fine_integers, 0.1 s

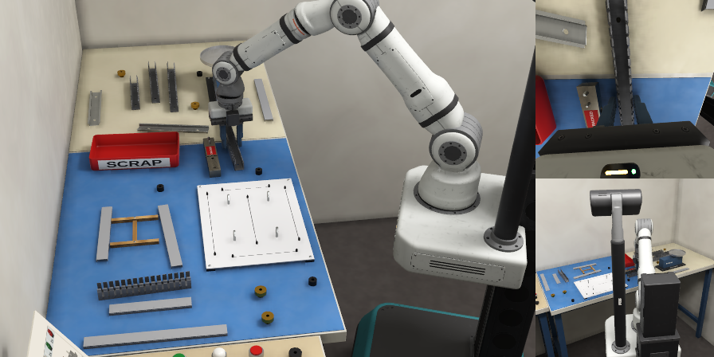R 640 -58 873, -1 0 -100, -90 -44 1, 30. Base. Camera 142 1601 1959, 19 -80 -57, -97 -24 0
63960,-5835,87251,26586,-16576,-77,3050,0,0,0

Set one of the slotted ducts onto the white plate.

63874,-5861,87223,26586,-16576,-77,50,1,0,0
